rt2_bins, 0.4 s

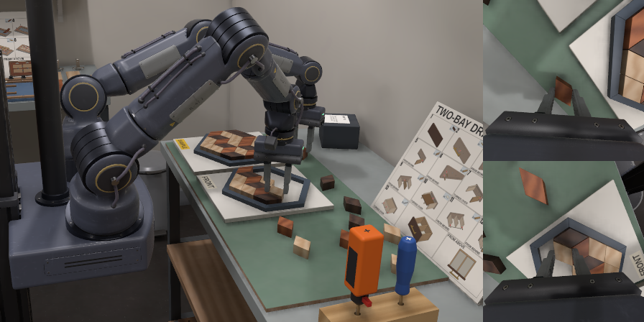R 480 -60 58, 0 0 -100, -87 50 0, 34. L 668 224 39, -1 0 -100, -73 68 0, 33. Base. Camera -65 -1374 707, 30 87 -38, 95 -32 3

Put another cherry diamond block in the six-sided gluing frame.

0 128 127 130 128 128 128 148 128 128 131 128 128 128 191 128 128 128
